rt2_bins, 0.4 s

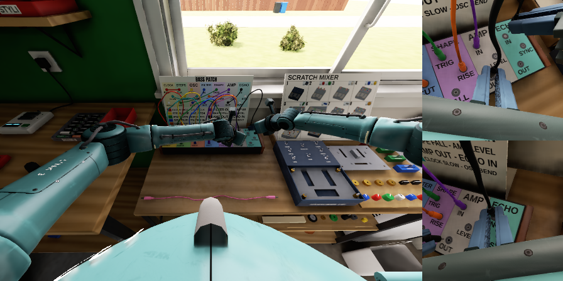R 640 -196 101, 61 35 -71, 50 -87 0, 9. L 574 -114 102, 58 -40 -71, -57 -82 -1, 9. Base. Head 0 46. Camera 110 0 560, 70 0 -72, 0 -100 0

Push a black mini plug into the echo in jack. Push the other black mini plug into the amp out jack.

0 128 129 125 128 128 128 255 128 127 126 128 128 128 255 128 128 128 128 128
